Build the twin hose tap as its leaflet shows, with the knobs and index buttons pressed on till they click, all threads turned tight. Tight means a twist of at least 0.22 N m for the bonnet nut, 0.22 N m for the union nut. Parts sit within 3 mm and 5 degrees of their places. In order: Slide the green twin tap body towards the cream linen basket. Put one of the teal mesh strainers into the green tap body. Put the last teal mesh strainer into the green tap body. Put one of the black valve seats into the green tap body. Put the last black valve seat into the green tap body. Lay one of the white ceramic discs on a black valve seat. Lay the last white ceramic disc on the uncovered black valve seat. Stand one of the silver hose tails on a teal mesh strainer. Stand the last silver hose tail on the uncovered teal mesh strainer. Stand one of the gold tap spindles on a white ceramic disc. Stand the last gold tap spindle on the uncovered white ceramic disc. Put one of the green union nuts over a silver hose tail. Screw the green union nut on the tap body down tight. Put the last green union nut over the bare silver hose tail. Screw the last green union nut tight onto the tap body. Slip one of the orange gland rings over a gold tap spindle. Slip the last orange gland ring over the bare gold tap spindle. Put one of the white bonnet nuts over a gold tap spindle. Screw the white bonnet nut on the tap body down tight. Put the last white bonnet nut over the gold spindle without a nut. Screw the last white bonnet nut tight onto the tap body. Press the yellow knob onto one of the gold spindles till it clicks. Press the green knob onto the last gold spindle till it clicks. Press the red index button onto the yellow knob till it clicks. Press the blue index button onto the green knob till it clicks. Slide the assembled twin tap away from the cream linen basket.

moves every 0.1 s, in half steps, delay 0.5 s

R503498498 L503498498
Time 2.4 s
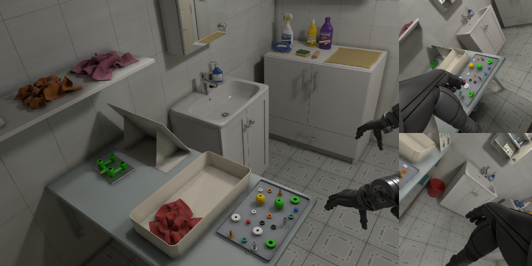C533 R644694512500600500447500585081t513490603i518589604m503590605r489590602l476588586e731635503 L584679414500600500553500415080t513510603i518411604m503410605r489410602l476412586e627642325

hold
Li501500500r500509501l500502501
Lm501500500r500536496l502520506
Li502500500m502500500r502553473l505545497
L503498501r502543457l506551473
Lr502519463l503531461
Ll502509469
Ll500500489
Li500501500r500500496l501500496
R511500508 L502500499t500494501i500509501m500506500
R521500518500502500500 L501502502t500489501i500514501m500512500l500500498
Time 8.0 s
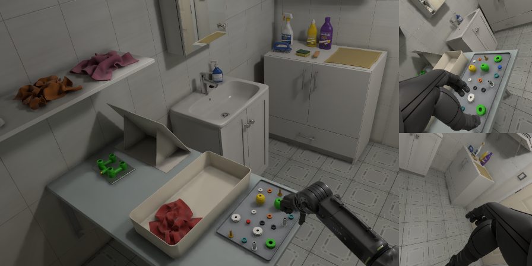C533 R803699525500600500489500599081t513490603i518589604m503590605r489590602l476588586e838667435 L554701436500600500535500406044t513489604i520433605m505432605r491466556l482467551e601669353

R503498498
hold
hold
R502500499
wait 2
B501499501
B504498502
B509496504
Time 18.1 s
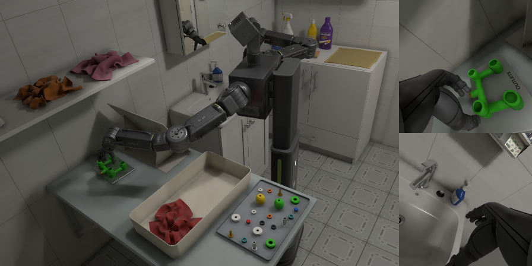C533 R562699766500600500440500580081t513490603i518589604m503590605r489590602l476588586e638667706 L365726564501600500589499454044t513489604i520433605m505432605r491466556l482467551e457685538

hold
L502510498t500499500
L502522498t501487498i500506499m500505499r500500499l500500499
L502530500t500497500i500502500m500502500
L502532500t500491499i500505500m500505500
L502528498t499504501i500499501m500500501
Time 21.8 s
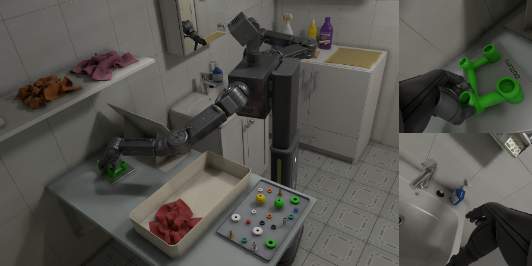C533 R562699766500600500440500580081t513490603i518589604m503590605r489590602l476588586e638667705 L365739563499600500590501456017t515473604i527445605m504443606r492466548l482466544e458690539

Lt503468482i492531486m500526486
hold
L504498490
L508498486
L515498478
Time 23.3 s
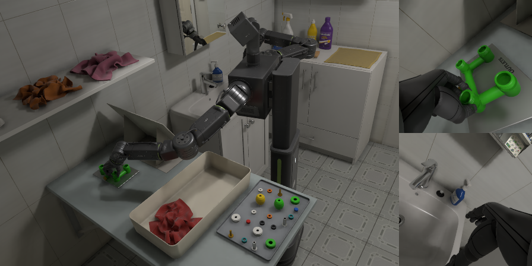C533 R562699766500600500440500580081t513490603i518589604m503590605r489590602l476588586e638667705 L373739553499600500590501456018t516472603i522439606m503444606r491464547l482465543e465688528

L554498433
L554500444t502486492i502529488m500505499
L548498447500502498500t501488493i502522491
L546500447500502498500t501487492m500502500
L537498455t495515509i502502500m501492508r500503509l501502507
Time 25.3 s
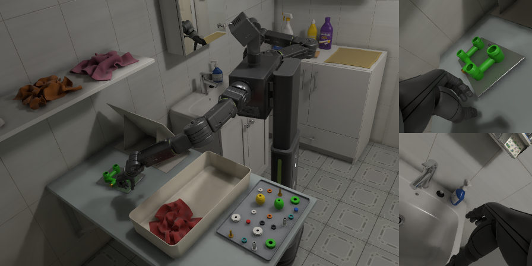C533 R562699765500600500440500580081t513490603i518589604m503590605r489590602l476588586e638667706 L394735528498600496588500453026t513480605i521441607m506442606r491467556l482467550e481662511

L480510563480504515500
L485518546484504514500
L491522528488502510500
L498516514
hold
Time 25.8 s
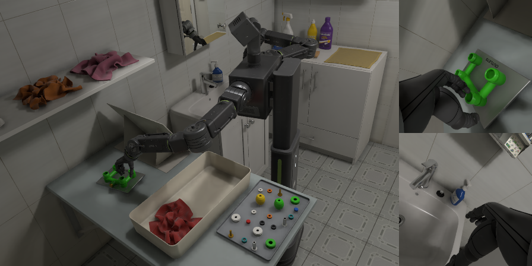C533 R562699766500600500440500580081t513490603i518589604m503590605r489590602l476588586e638667706 L389730545488597478586499448037t513485604i520436605m505435606r491467556l482467550e479668512

hold
hold
L502512500
L500524498
L500534498
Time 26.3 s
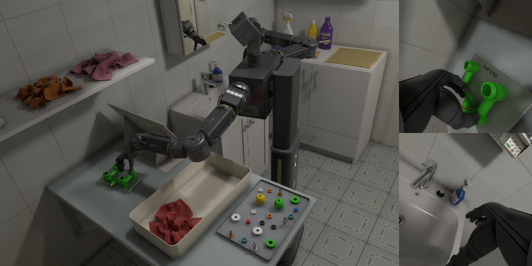C533 R562699766500600500440500580081t513490603i518589604m503590605r489590602l476588586e638667706 L386734553481593469585500447037t513485604i520436605m505435606r491467556l482467550e477681516

L500536498500502500500
L502534500
L502530500
L502524500
L502520500
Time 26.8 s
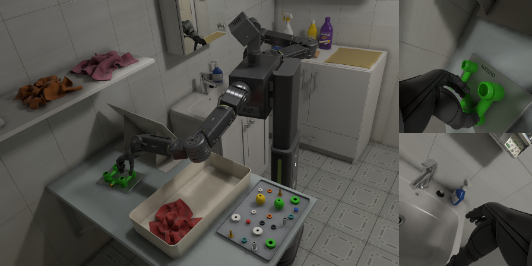C533 R562699766500600500440500580081t513490603i518589604m503590605r489590602l476588586e638667706 L386736553480593469585500447037t513485604i520436605m505435606r491467556l482467550e477683516

L502514500
L502510498
hold
hold
hold
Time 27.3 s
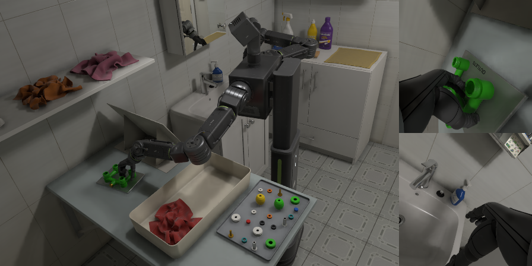C533 R562699766500600500440500580081t513490603i518589604m503590605r489590602l476588586e638667706 L386743553480593469584500446037t513486604i520436605m505435606r491467556l482467550e477686517

Lt500494500i500504500m500506499
L500500500
Lm500505500
Lt500496500i500504500m500504500
Lt500496500i500504500m500504500
Lt500496500i500504500m500505500
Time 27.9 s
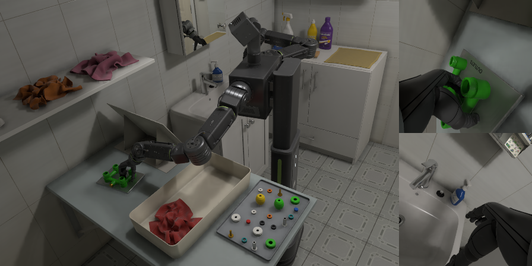C533 R562699766500600500440500580081t513490603i518589604m503590605r489590602l476588586e638667706 L386745553480593469584500446037t513485604i520435605m505435606r491467556l482467550e477687517

Lt500496500i500504500m500504500
Lt500496500i500504500m500505500
Lt500501500i500504500m500505500
Li501504500m500505500
Li501504500m500499500
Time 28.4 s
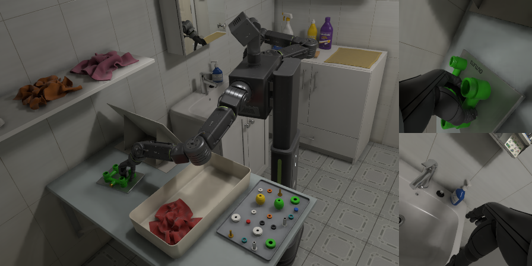C533 R562699766500600500440500580081t513490603i518589604m503590605r489590602l476588586e638667706 L386745553480593469584500446022t513478604i519441605m505444605r491467556l482467550e477688517

Li500504500
Li500504500m500499499
Lt500499500i500501500m500501500
Lt501483495i499507497m499508497r500499498l500500499
Lt503468486i497515494m499515493r500500497l500500498
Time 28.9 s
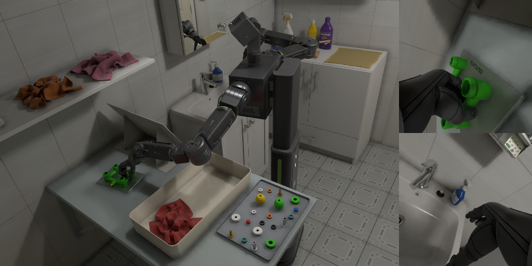C533 R562699766500600500440500580081t513490603i518589604m503590605r489590602l476588586e638667706 L386744553480593469584500446017t513477605i520446605m506449606r491467556l482467550e477688517

Lt505460477i496521490m499520489l501500498
Lt505462478r500500498l501500498
L502500496t504468484i497517493m499516492r500500498l501499498
L506500494i495516493r500500498
L510500488500502498500t504465481i495518492m499517490r500500498l500500498
L517500480500504498500t505463478i496521490m498520488r500500498l500500498
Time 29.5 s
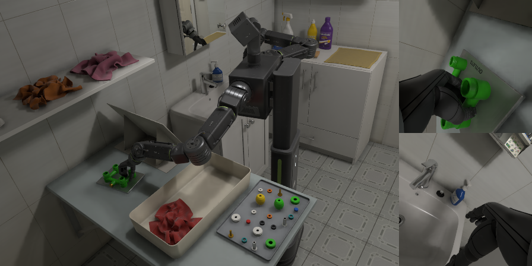C533 R562699766500600500440500580081t513490603i518589604m503590605r489590602l476588586e638667706 L386745553480593469584500446012t513474604i519449605m505450605r491466554l482467548e477688517

L523500473500504496500t505464479r500500498
L529500467500506496500t504466480i496524489m497522487r500499498l500499498
L535502461500506494500m497523487r500499498
L537502457498506494500t503465479i494523490m497522488
L537502455498506494500
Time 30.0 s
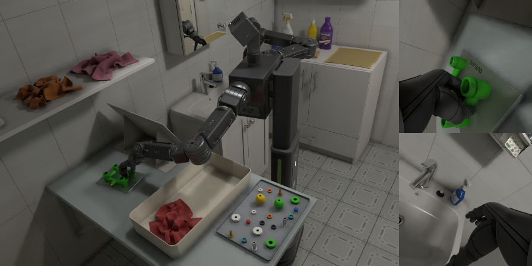C533 R562699766500600500440500580081t513490603i518589604m503590605r489590602l476588586e638667706 L386745553480593469584500446011t514472604i519448605m507449605r491466551l482467546e477687517

L535500457498506492500
L533500457500506492500
L533500457500506492500t504467479i498525489m498524487r500499499l500499499
L535500457498506494500
L535500457498506494500
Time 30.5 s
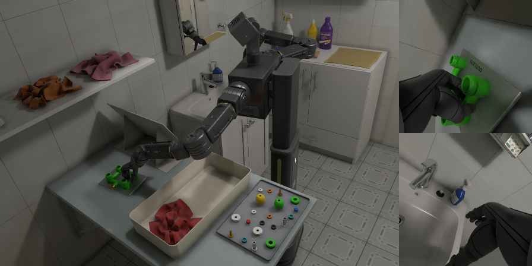C533 R562699766500600500440500580081t513490603i518589604m503590605r489590602l476588586e638667705 L390744547480594471582499442011t514470603i519445606m506446606r492466548l482466543e479677513

L537502457498506494500
L535502459498506492500
L535500459498506492500
L535500457498504492500
L535500457498504492500
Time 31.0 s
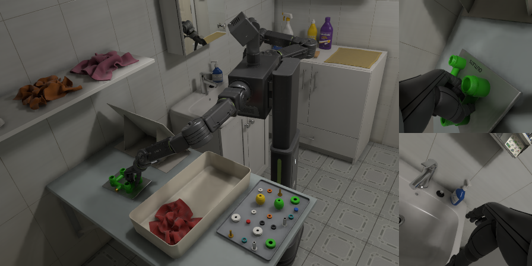C533 R562699766500600500440500580081t513490603i518589604m503590605r489590602l476588586e638667705 L396744540482594473578497438011t514469603i520445606m505446606r492465547l482465543e480664512

L535500457498506492500
L535500457498506492500
L535500457498506494500
L535500459498506494500
L533500461498506494500
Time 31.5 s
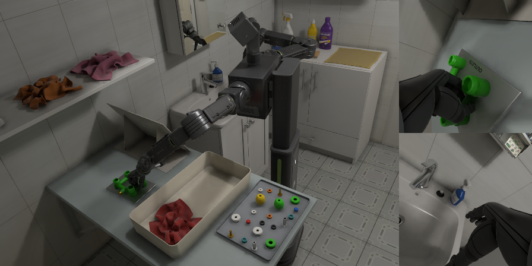C533 R562699766500600500440500580081t513490603i518589604m503590605r489590602l476588586e638667705 L402744534484595474575495434011t514469603i520445606m504446606r492465547l482465542e480654512

L529500467
L525500471498504494500
L519500477
hold
hold
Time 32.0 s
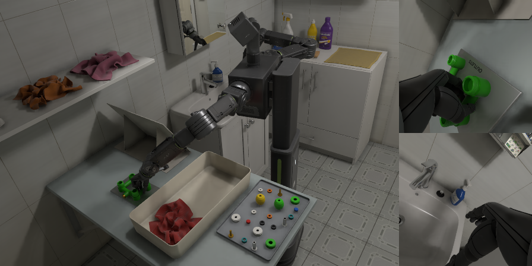C533 R562699766500600500440500580081t513490603i518589604m503590605r489590602l476588586e638667705 L407744527485596475571493430011t514470603i520445606m504446605r492465547l482465542e485653510

hold
hold
Lt503466479m500522488r500499500
L502498498500500500500
hold
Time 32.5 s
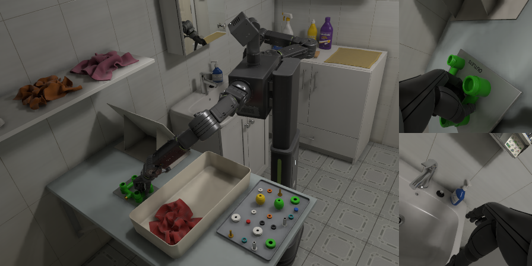C533 R562699766500600500440500580081t513490603i518589604m503590605r489590602l476588586e638667705 L410744524487596475569491429011t515470603i520445606m504447605r492465547l482465542e488653508

hold
hold
L502498500500500500500
Lm500521490
hold
hold
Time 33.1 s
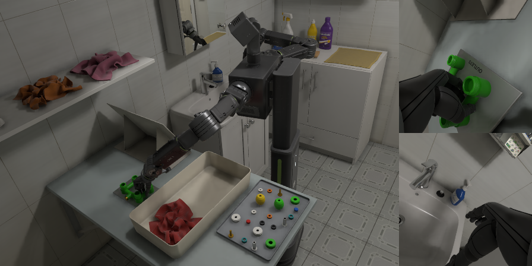C533 R562699766500600500440500580081t513490603i518589604m503590605r489590602l476588586e638667706 L410744524486596476569492428011t514471603i520446606m504447605r492464547l482465542e488653508

L502498500500500500500t503464477i497523490m498520490
hold
hold
hold
hold
Lt501477490i501513495m498511495
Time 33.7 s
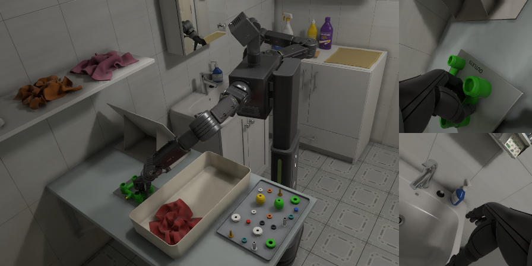C533 R562699765500600500440500580081t513490603i518589604m503590605r489590602l476588586e638667706 L410744524486596476569492428011t515471604i520447605m506448605r492464547l482465542e488654508

Lt500498500i500501500m500501500
Lt500501500i500499500m500499500
Lt500501500i499499500m501498500
Lt500501499i499498499
Lt500502500i499498500m501498500
Lt499508500i500492500m500493500r500501502l500501501
Lt499511500i501489500m500490500r500501503l500502504
Lt499509500i502492500m499492500r500503504l500501503
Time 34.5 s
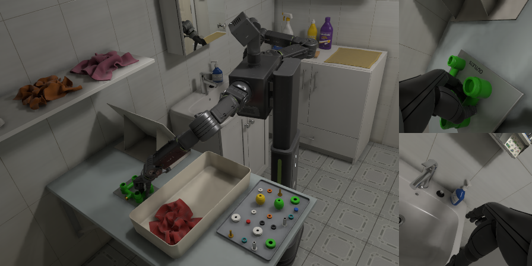C533 R562699766500600500440500580081t513490603i518589604m503590605r489590602l476588586e638667706 L410744524486596476569492428015t514474604i516446606m506447605r492464547l482465542e488654508

Li502497500r500501505l501501505
Li502500500
Lr500499503l501501503
L500496500r500500502
L502490500i501500500l500500501
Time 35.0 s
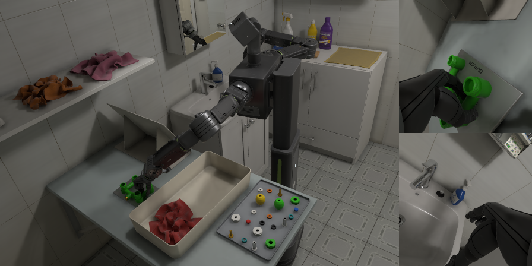C533 R562699766500600500440500580081t513490603i518589604m503590605r489590602l476588586e638667706 L410744524486596476569492428030t513481604i517438605m506439605r492465549l482466544e488654508

L502480500498500498500l500500501
L502470500
L500462500
L500452498
L502456500
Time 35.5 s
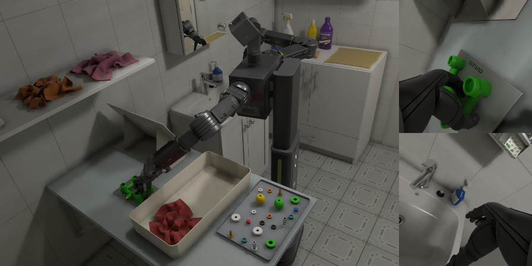C533 R562699766500600500440500580081t513490603i518589604m503590605r489590602l476588586e638667706 L410744524486596476569492428038t513486604i519435605m505436605r492466555l482467549e488654508

L502468500
hold
hold
hold
hold
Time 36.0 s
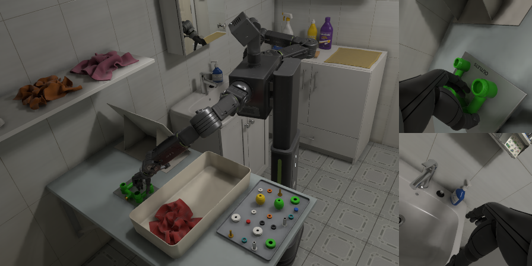C533 R562699766500600500440500580081t513490603i518589604m503590605r489590602l476588586e638667706 L410738524487596475569491428038t513486604i520435605m505436605r492466555l482467550e489649508

Li500499500
Lt500505501i499494501m499507497
Lt499513502i496485501m499519485
Lt500520500i496480499m499525469
Lt500519498i495483497m500519466
Li496490497m501508474
Li497496499m501501489
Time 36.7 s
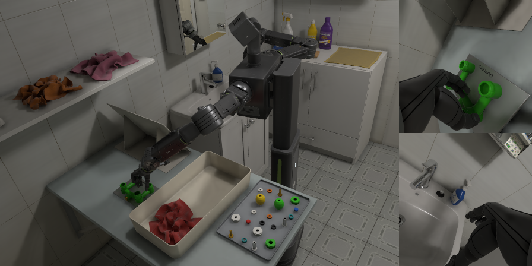C533 R562699766500600500440500580081t513490603i518589604m503590605r489590602l476588586e638667706 L410734524487596475569491428038t513486604i520435605m505436605r492466555l482467550e490647508

Lm501501495
Lm500500498
L498496504t500496501i500510499
L496492514502502500500t500491500i500512497
L491484528504504500500t500489496i500511493
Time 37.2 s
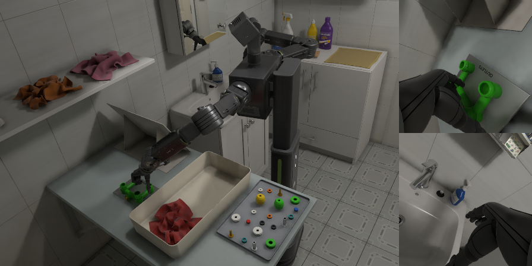C533 R562699766500600500440500580081t513490603i518589604m503590605r489590602l476588586e638667706 L410734524487596475569491428058t513509604i514412604m505463568r492466555l482467550e490647508

L485476542506508498500t500487489i500510488
L480468555506510496500t500488487i500511490
L476460569508512496500t501489491i501510495
L472454583510514494500t501489496i501509499
L467448595510516494500t501491499i501505500
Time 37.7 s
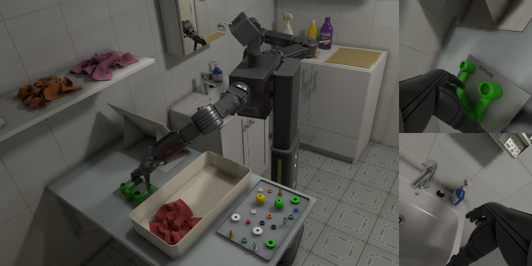C533 R562699766500600500440500580081t513490603i518589604m503590605r489590602l476588586e638667706 L410734524487596475569491428052t513506604i513421603m505463562r492466555l482467550e490647509

L463448603512516492500t500496499i500504500e466544509
L463450607512516492500
L465464597510516492500i500501500
L472486577508512494500t500499500
L479504551506508496500t500500501
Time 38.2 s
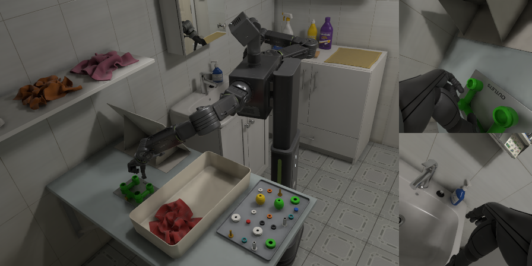C533 R562699766500600500440500580081t513490603i518589604m503590605r489590602l476588586e638667706 L406727537488597481564493423024t514487591i514437592m505463562r492466555l482467550e488649509

L489508530t500498499i501504498m500500499l500500499
Lt500499500i500500499m500501500l500499500
Li500499500l500500501
L502498500l500500501
hold
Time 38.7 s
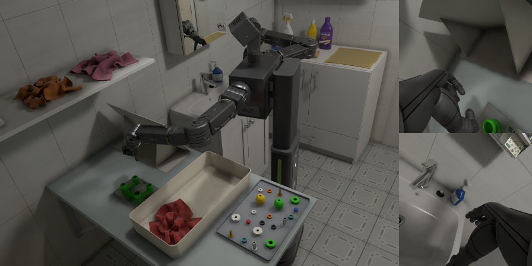C533 R562699766500600500440500580081t513490603i518589604m503590605r489590602l476588586e638667706 L398719558492599489554495416018t514482590i514441592m505463562r492466555l482467550e479666512

hold
B499500505
B497501513
B495501524
B492501533
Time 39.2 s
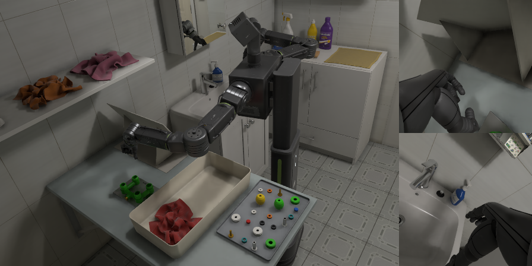C533 R562699766500600500440500580081t513490603i518589604m503590605r489590602l476588586e638667706 L397720562492599491552496415016t514481591i514441591m505464562r492466555l482467550e477674514

B490502543
B489503551
B487503559
B485502566
B484502572
B483503576
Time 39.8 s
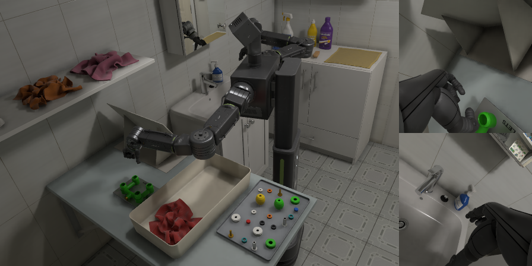C533 R554699764500600500435500576081t513490603i518589604m503590605r489590602l476588586e633667709 L402720550493599490558496418016t514481591i514441591m505464562r492466555l482467550e486674507

B482503579
B482503581
B482503582
B482503581
B482503579
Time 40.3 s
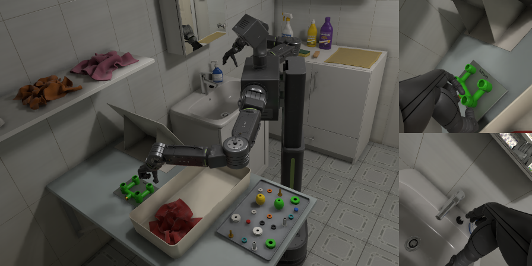C533 R527699755500600500420500559081t513490603i518589604m503590605r489590602l476588586e616667719 L427720512495599489574496433016t514481591i514441591m505464562r492466555l482467551e518674489

B483503575
B484502571
B485502565
B487502557
B489502549
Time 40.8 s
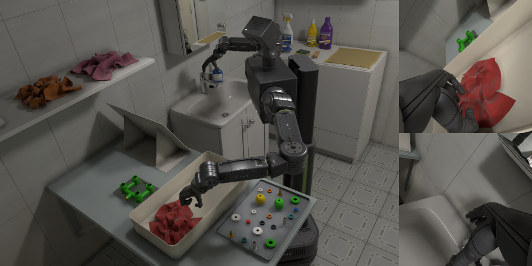C533 R495699733500600500406500533081t513490603i518589604m503590605r489590602l476588586e591667726 L472720471499599488591496458016t514481591i514441591m505464562r492466555l482467550e566674477

B491502541
B493502531
B496501521
B498500511
hold
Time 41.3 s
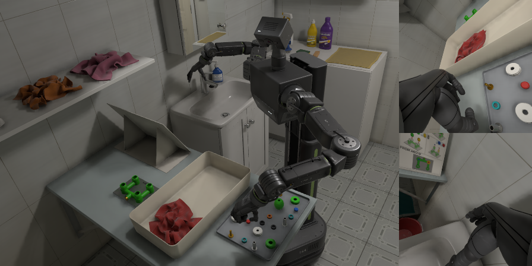C533 R475699708500600500400500508081t513490603i518589604m503590605r489590602l476588586e570667725 L518720449502599488598496483016t514481591i514441591m505464562r492466555l482467551e607674478

Lm500499500
hold
hold
L500500500
L489508505501502502500
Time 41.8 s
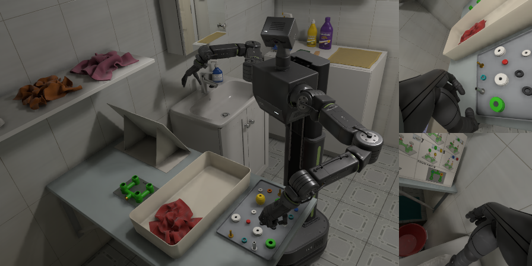C533 R468699696500600500400500498081t513490603i518589604m503590605r489590602l476588586e561667723 L539720444503599489600496493016t514481591i514441591m505464562r492466555l482467550e624674481

L473520511503504501500
L453534517506508501500
L438544520508510502500
L426554526508512502500
L420558527508512502500
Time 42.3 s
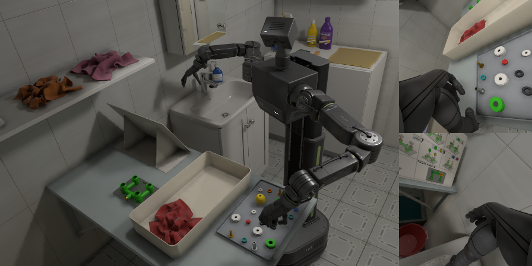C533 R468699697500600500400500498081t513490603i518589604m503590605r489590602l476588586e561667724 L538720444503599489600496493016t514481591i514441591m505463562r492466555l482467551e624674481

L422558528508512502500
L433556526507510503500
L447552521507510503500
L460548515504508502500
L475542510504506502500
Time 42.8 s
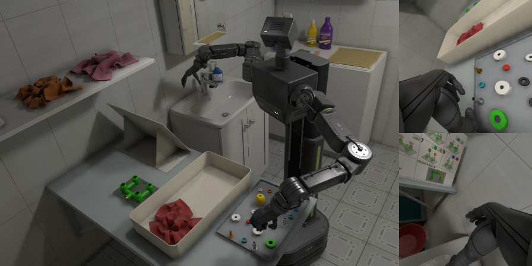C533 R468699697500600500400500498081t513490603i518589604m503590605r489590602l476588586e561667724 L529727447502600493599498488016t514481591i514441591m505463562r492466555l482467550e614687481

L486534507503504501500
L495522503
hold
hold
hold
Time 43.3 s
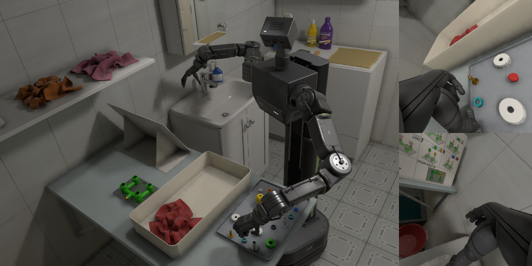C533 R468699697500600500400500498081t513490603i518589604m503590605r489590602l476588586e561667724 L515739452500600499598499479016t514481591i514441591m505463562r492466555l482467551e600698483

hold
L500508500
L500518500498500501500
L500524500
L503522501
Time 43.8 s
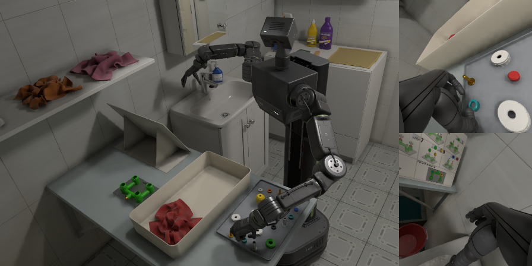C533 R468699697500600500400500498081t513490603i518589604m503590605r489590602l476588586e561667724 L513744453500600500597500478016t514481591i514441591m505463562r492466555l482467551e597700484

L503518501
L503512501
L501508502
hold
hold
hold
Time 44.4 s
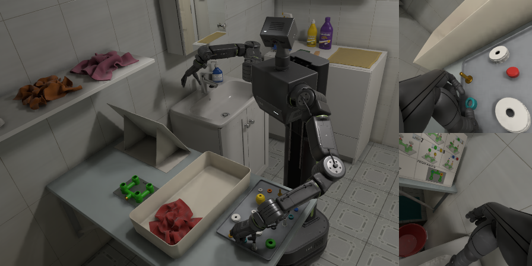C533 R468699697500600500400500498081t513490603i518589604m503590605r489590602l476588586e561667724 L513747452500600500597500478016t514481591i514441591m505463562r492466555l482467551e596701485

Lt501497500i500502500
Lt501495500i500505500
hold
Li500505500
Lt500498500i501505500
Li501505500
